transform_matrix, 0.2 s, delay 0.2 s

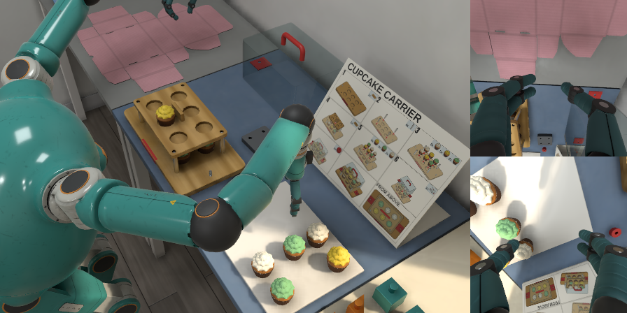R 517 -363 125, 0 1 -100, 38 93 1, 94, tips 0 -56 145, 12 55 147, -12 55 147. L 624 400 202, -1 0 -100, 100 0 -1, 39, tips 0 28 145, 12 -28 147, -12 -28 147. Base. Camera 27 -941 1044, 35 59 -73, 86 -52 -1
right matrix: -0.925 0.379 0.001 0.517 0.379 0.925 0.008 -0.363 0.002 0.007 -1.000 0.125; gripper: 0.094; thumb: 0.000 -0.056 0.145; index: 0.012 0.055 0.147; middle: -0.012 0.055 0.147
left matrix: 0.001 1.000 -0.005 0.624 1.000 -0.001 -0.001 0.400 -0.001 -0.005 -1.000 0.202; gripper: 0.039; thumb: 0.000 0.028 0.145; index: 0.012 -0.028 0.147; middle: -0.012 -0.028 0.147
base: 0.000 0.000 0.000

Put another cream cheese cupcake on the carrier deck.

right matrix: -0.846 0.534 0.010 0.543 0.534 0.846 -0.001 -0.444 -0.009 0.004 -1.000 0.107; thumb: 0.000 -0.057 0.145
left matrix: 0.001 1.000 -0.005 0.624 1.000 -0.001 -0.001 0.399 -0.001 -0.005 -1.000 0.202; thumb: 0.000 0.029 0.145
